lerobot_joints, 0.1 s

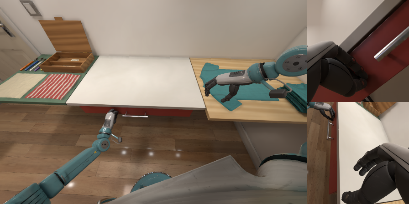R joints 64 109 -59 132 106 -43 -16, 367 -366 285, 0 0 -100, 80 60 0, 49, tips 15 15 124, 21 79 125, 4 79 126. L joints 35 24 -66 66 -101 -39 145, 593 109 27, 76 -27 -59, -55 19 -81, 0, tips 14 -39 122, 22 -48 124, 4 -47 123. Torso joints 241. Base. Head -17 52. Camera 166 -22 620, 59 -18 -79, -29 -96 0
{"right_j1.pos": 63.9, "right_j2.pos": 109.5, "right_j3.pos": -59.0, "right_j4.pos": 132.2, "right_j5.pos": 105.6, "right_j6.pos": -43.2, "right_j7.pos": -16.0, "right_grip.pos": 51, "right_thumb_x.pos": 15.3, "right_thumb_y.pos": 14.7, "right_thumb_z.pos": 124.3, "right_index_x.pos": 21.3, "right_index_y.pos": 79.0, "right_index_z.pos": 125.2, "right_middle_x.pos": 3.6, "right_middle_y.pos": 78.8, "right_middle_z.pos": 125.6, "left_j1.pos": 34.9, "left_j2.pos": 24.5, "left_j3.pos": -66.5, "left_j4.pos": 66.3, "left_j5.pos": -101.4, "left_j6.pos": -38.6, "left_j7.pos": 145.4, "left_grip.pos": 0, "left_thumb_x.pos": 13.9, "left_thumb_y.pos": -38.8, "left_thumb_z.pos": 122.5, "left_index_x.pos": 22.1, "left_index_y.pos": -48.2, "left_index_z.pos": 124.3, "left_middle_x.pos": 3.6, "left_middle_y.pos": -46.6, "left_middle_z.pos": 123.2, "t1.pos": 241.3, "forward.pos": 0.0, "left.pos": 0.0, "turn_left.pos": 0.0, "pan.pos": -17.1, "tilt.pos": 52.0}

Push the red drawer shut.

{"right_j1.pos": 63.9, "right_j2.pos": 109.5, "right_j3.pos": -59.0, "right_j4.pos": 132.3, "right_j5.pos": 105.6, "right_j6.pos": -43.1, "right_j7.pos": -16.1, "right_grip.pos": 52, "right_thumb_x.pos": 15.6, "right_thumb_y.pos": 15.1, "right_thumb_z.pos": 124.3, "right_index_x.pos": 21.3, "right_index_y.pos": 79.8, "right_index_z.pos": 125.3, "right_middle_x.pos": 3.7, "right_middle_y.pos": 78.7, "right_middle_z.pos": 125.6, "left_j1.pos": 33.9, "left_j2.pos": 25.8, "left_j3.pos": -66.0, "left_j4.pos": 68.6, "left_j5.pos": -100.9, "left_j6.pos": -38.7, "left_j7.pos": 144.3, "left_grip.pos": 1, "left_thumb_x.pos": 12.9, "left_thumb_y.pos": -36.8, "left_thumb_z.pos": 123.0, "left_index_x.pos": 23.7, "left_index_y.pos": -55.4, "left_index_z.pos": 126.3, "left_middle_x.pos": 2.5, "left_middle_y.pos": -54.2, "left_middle_z.pos": 125.7, "t1.pos": 241.3, "forward.pos": -0.1, "left.pos": 0.0, "turn_left.pos": 0.0, "pan.pos": -17.0, "tilt.pos": 52.0}
